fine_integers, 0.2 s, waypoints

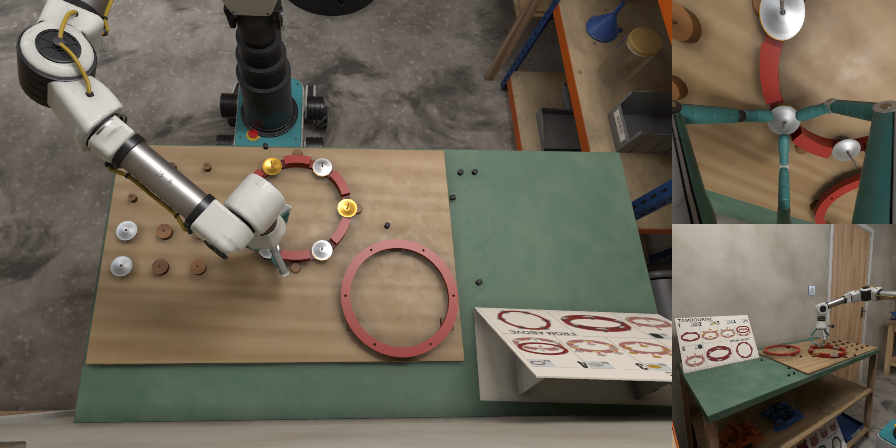R 612 60 13, 0 0 -100, 0 100 0, 34, tips 0 -23 167, 20 12 168, -21 12 167. Base. Camera 898 151 1020, -33 5 -94, 0 100 6
61158,6023,1306,73,-31393,-45,3397,0,-2273,16654,2039,1215,16754,-2054,1181,16736,0,0,0

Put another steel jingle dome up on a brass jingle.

61205,5985,807,75,-31397,-36,1931,0,-2173,16554,1939,1114,16654,-1854,1081,16637,-1,-3,0
